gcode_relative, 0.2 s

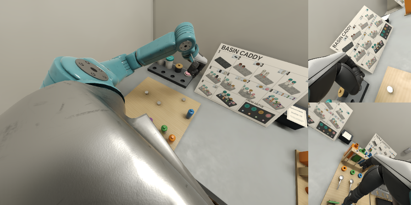R 461 -371 201, 1 0 -100, 100 0 1, 96, tips 15 -12 123, 21 106 124, 4 106 125. L 508 287 179, 0 0 -100, -99 14 0, 0, tips 21 -44 80, 17 -48 125, 6 -44 74. Base. Camera 106 59 538, 32 47 -82, 83 -56 0

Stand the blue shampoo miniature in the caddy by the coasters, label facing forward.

T2 G91 G1 X-27.6 Y-27.1 Z13.0 A0.3 B-0.4 C-1.6 S0.0
